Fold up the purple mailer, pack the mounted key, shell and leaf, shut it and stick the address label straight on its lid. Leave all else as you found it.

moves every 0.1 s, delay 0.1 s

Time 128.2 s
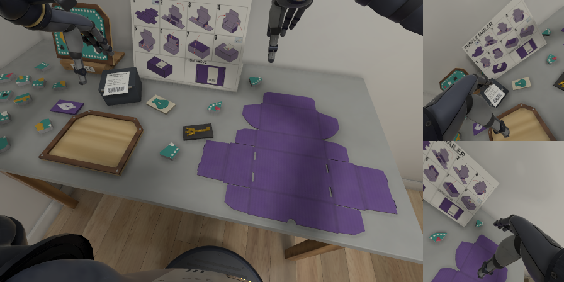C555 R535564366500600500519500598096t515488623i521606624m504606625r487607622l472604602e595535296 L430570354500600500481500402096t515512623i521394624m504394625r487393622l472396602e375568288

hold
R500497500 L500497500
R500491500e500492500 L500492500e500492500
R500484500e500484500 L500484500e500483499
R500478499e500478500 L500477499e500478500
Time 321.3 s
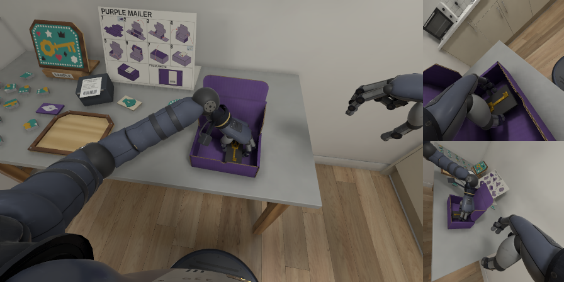C555 R581579317489599513437483576065t515507624i523586625m506587625r490541566l479539560e638554225 L519644339498600505402497519051t515489624i524423626m506423625r490458558l478459553e428607307

L500509500
L500508500
L500505500
hold
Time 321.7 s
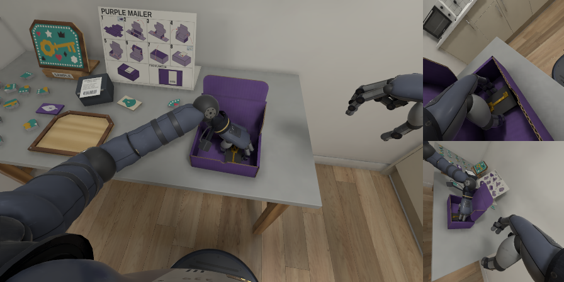C555 R581579317489599513437483576065t515507624i523586625m506587625r490541566l479539560e638554225 L519648339498600505402497519051t515489624i524423626m506423625r490458558l478459553e428608306

hold
Lt500496500i500501500m500502499
Lt500499500i501500500m500501500
Lt500501500i500498500m500498500
L500500500500501500500t500503500i500497500m500497500
Lt500504500i500495500m500496500
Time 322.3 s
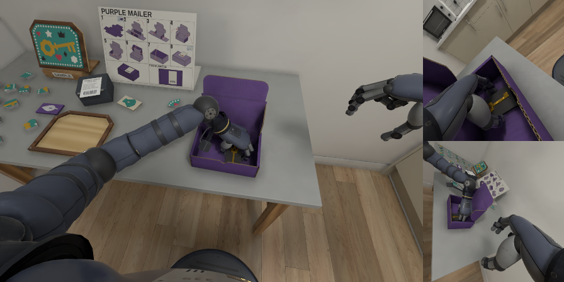C555 R581579317489599513437483576065t515507624i523586625m506587625r490541566l479539560e638554225 L519648339498600505402497519054t515491624i524422626m506422625r490458558l478459553e428608306

Lt500505500i500492500m500493500r500500502l500500501
Lt500501500i500492500m500494500l500500503
Li500493500l501502505
L500490500t500498500r500500502
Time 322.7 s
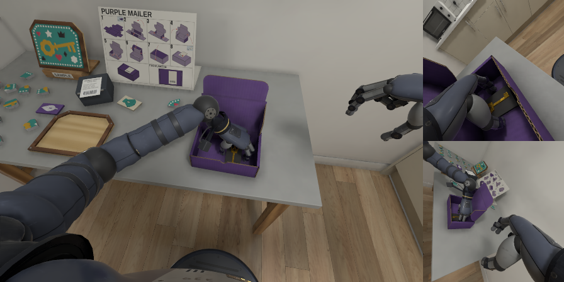C555 R581579317489599513437483576065t515507624i523586625m506587625r490541566l479539560e638554225 L519648339498600505402497520064t514494624i524415626m506416625r490458560l478459554e429608306

L500471500l500501502
L500457500i500501500r500500502l500500502
L499454499500499500500i500503500r500500502
L494457495500498500500
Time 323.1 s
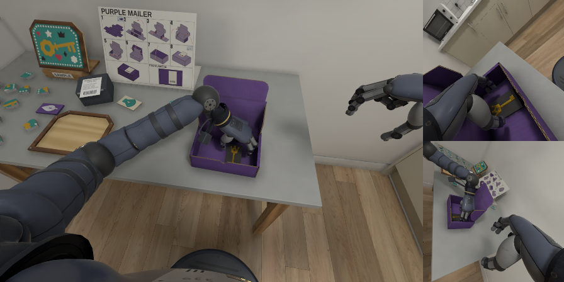C555 R581579317489599513437483576065t515507624i523586625m506587625r490541566l479539560e638554225 L519637339499600506402498520065t515493624i524412626m506415625r490459562l478460558e428604309

L486461489499497499500r500500502l500501501
L478468482499495499500
L471478476499493499500r500500502
L467486472498492498500r500501501
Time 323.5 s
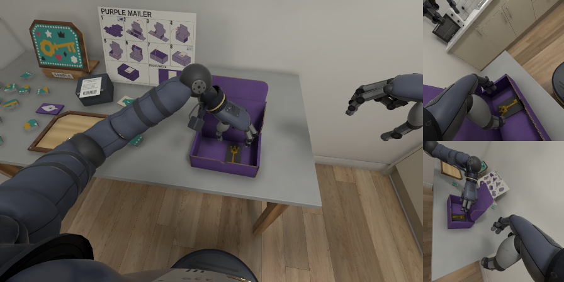C555 R581579317489599513437483576065t515507624i523586625m506587625r490541566l479539560e638554225 L512619333499600505401499513063t515493624i524414626m506414625r490459564l478461560e418600309

L466489471498491498500r500501501
L474492477499493499500
L489497489
L499500498499500500500r500500501
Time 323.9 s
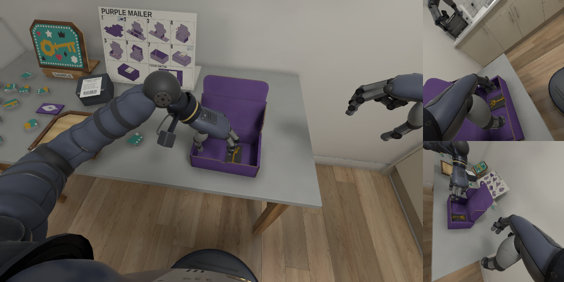C555 R581579317489599513437483576065t515507624i523586625m506587625r490541566l479539560e638554225 L500614323502600504400502502063t515493624i524414626m506414625r490460565l478461560e407600303

hold
L500500501
L490500509500497500500t500501500i500499500m500499500
L474499524500491500500
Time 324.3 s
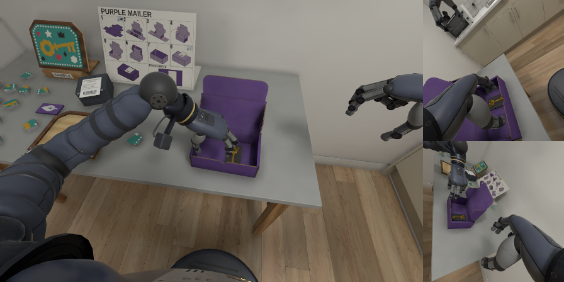C555 R581579317489599513437483576065t515507624i523586625m506587625r490541566l479539560e637554225 L499614322502600503400502502063t515493624i524414626m506414625r490460566l478461560e406600302

L464499534500488500500m500499500
L461499537500487500500
L461499537500487500500
L461499537500487500500
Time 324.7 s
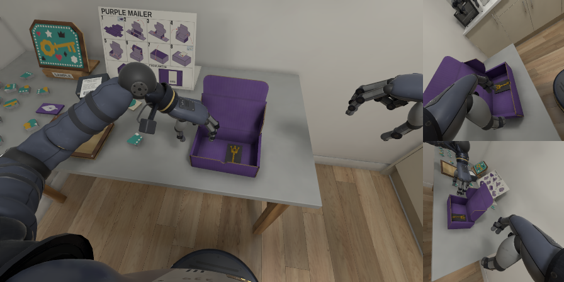C555 R581579317489599513437483576065t515507624i523586625m506587625r490541566l479539560e638554225 L486614335501600503401502486065t514493624i524413626m506414625r490460566l478461560e397596298

L461499536500487500500
L461499537501487500500
L461499537500487501500
L461499537500487501500
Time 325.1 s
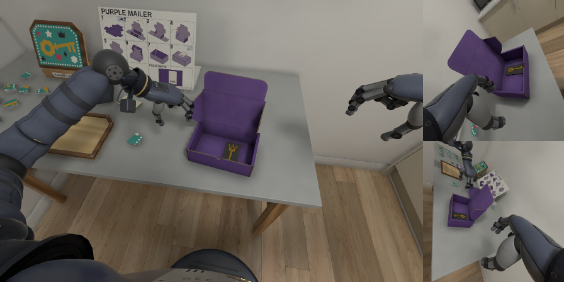C555 R581579317489599513437483576065t515507624i523586625m506587625r490541566l479539560e638554225 L469614352501600503406502467065t514493624i524413626m506413625r490460566l478461560e389591294

L462499537501487500500
L462499537501487500500
L462499536500487501500
L461499536500487501500
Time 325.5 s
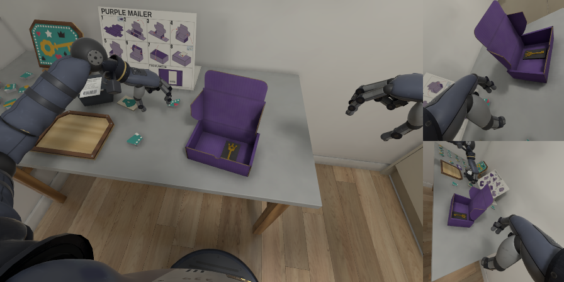C555 R581579317489599513437483576065t515507624i523586625m506587625r490541566l479539560e638554225 L451613368500600503414502449065t514493624i524413626m506413625r490460566l478461560e387588294

L462499537501487500500
L462499537501487500500
L462498536500487501500
L462498536500487501500
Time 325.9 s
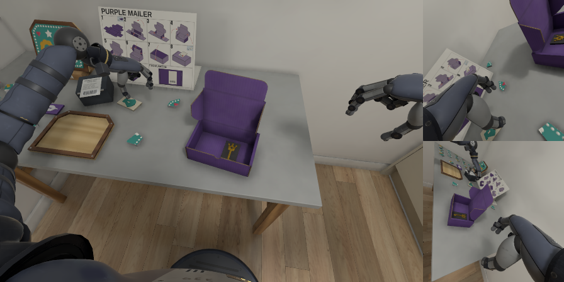C555 R581579317489599513437483576065t515507624i523586625m506587625r490541566l479539560e638554225 L434613384499600503426502433065t514493624i524413626m506413625r490460566l478461560e388585297

L462501537501487500500
L462506537501487500500
L467517532501488501500
L475531524501491501500
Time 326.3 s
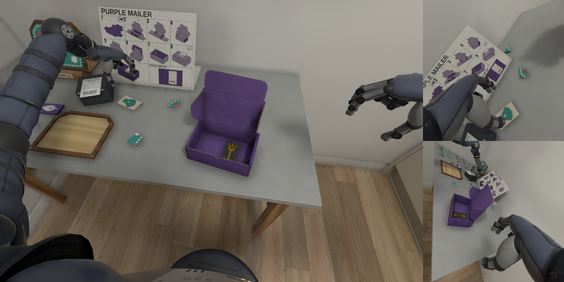C555 R581579317489599513437483576065t515507624i523586625m506587625r490541566l479539560e638554225 L415614402499600503443502418065t514493624i524413626m506413625r490460566l478461560e396582306

L484543515500495501500
L494550507500498501500
L500549502501499501500
L501540500
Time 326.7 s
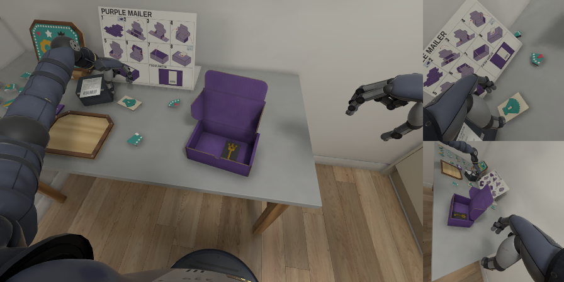C555 R581579317489599513437483576065t515507624i523586625m506587625r490541566l479539560e638554225 L409631408498600502449501414065t514493624i524413626m506413625r490460566l478461560e401584309

L500526499
L500511499
hold
hold
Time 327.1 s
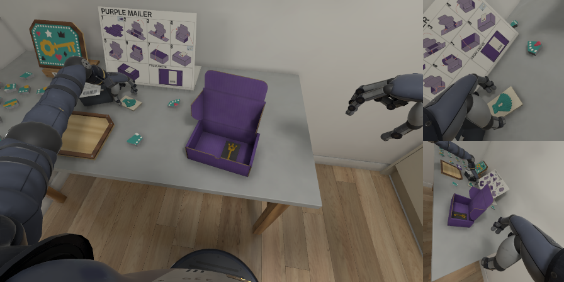C555 R581579317489599513437483576065t515507624i523586625m506587625r490541566l479539560e638554225 L409643408498600503449502414065t514493624i524413626m506413625r490460566l478461560e404588309

hold
hold
L501505500500498500500
L502511500500496500500
L502515500
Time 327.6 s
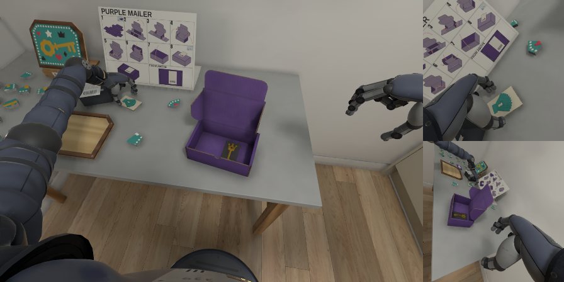C555 R581579317489599513437483576065t515507624i523586625m506587625r490541566l479539560e638554225 L409644408498600503450502413065t514493624i524413626m506413625r490460566l478461560e404589309

L501515501
L501510500
hold
Lt501494500i500504500m500505500
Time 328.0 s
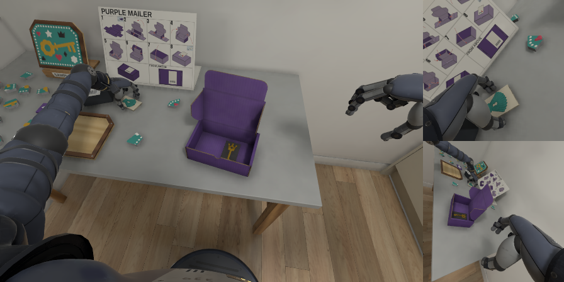C555 R581579317489599513437483576065t515507624i523586625m506587625r490541566l479539560e638554225 L410649408498600503452502412066t514494624i524413626m506413625r490460566l478461560e406590309

hold
Li500504500m500505500
Lt501494500i500505500m500505500
Lm500505500
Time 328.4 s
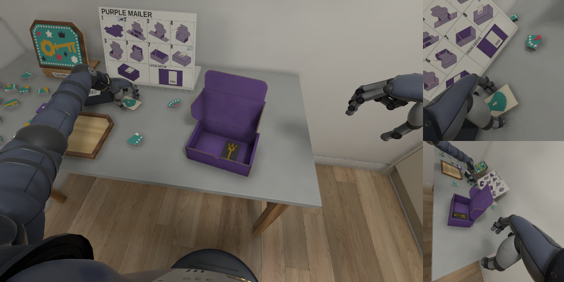C555 R581579317489599513437483576065t515507624i523586625m506587625r490541566l479539560e638554225 L410649408497600503452501412060t514492624i524417626m506418625r490460566l478461560e406590309

Lt501494500i500505500m500505500
Li500505500m500505500
Lt500499500i500505500m501500500
Li500506500m500499500
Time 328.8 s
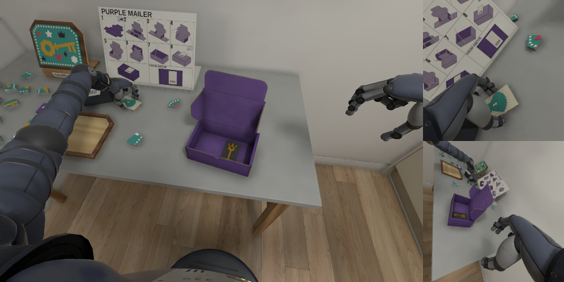C555 R581579317489599513437483576065t515507624i523586625m506587625r490541566l479539560e638554225 L410649408498600503452501412053t515491624i524421626m506423625r490460566l478461560e406590309

Li500506500m500499500
Lt501494500i499502499m500503499r500500499
Lt501490500i499502499m500505499r500500497l501499498
Lt501491500
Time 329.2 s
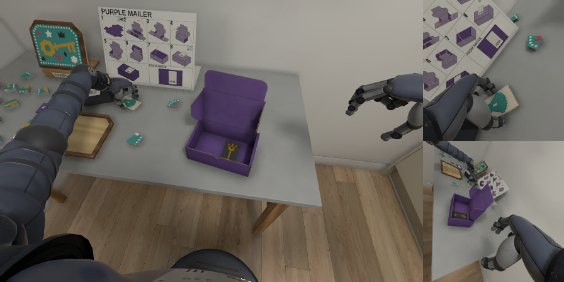C555 R581579317489599513437483576065t515507624i523586625m506587625r490541566l479539560e638554225 L410649408498600503452502412052t514491624i524424625m506424625r490460565l478461559e406590309

Lt501491500r500500497l501499497
Li500503500r500500497
Ll500500498
Lr500500497l500500498
L500500500
L500495500r499499498l500499498
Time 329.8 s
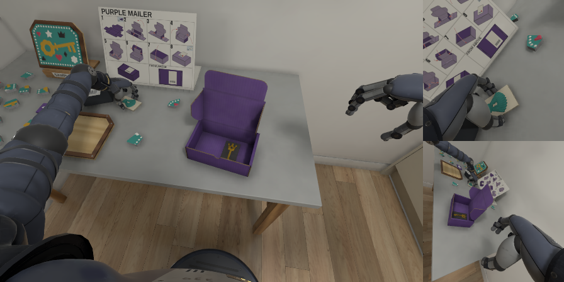C555 R581579317489599513437483576065t515507624i523586625m506587625r490541566l479539560e638554225 L410649408497600503452501412051t515490624i524424625m506424625r491460561l479460555e406590309

L500481501
L499462500e484488498
L501450498r500499499l500500499
L503448496500501500500
